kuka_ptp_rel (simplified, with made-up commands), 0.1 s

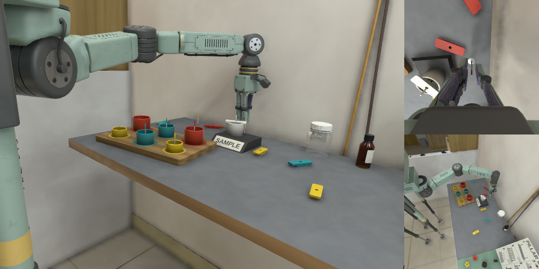R joints -19 100 93 63 80 92 58, 858 -140 69, 0 0 -100, 98 -20 0, 17. Torso joints 600. Base. Camera -43 -545 273, 81 52 -27, 55 -83 6

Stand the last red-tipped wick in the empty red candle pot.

PTP_REL {A1 0.04, A2 -0.01, A3 0.04, A4 -0.07, A5 -0.02, A6 0.00, A7 -0.46}
GRIP(0.0)
